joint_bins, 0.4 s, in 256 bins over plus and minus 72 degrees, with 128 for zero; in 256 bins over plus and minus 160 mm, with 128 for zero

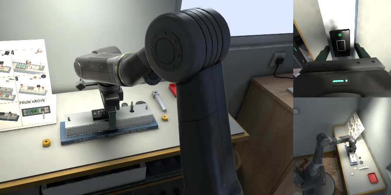R joints -24 34 77 0 69 -66, 563 152 57, 0 0 -100, 100 0 0, 84. Torso joints 333. Base. Camera -51 255 587, 76 -29 -58, -31 -95 7

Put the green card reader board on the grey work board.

128 128 128 128 128 128 103 128 128 128 128
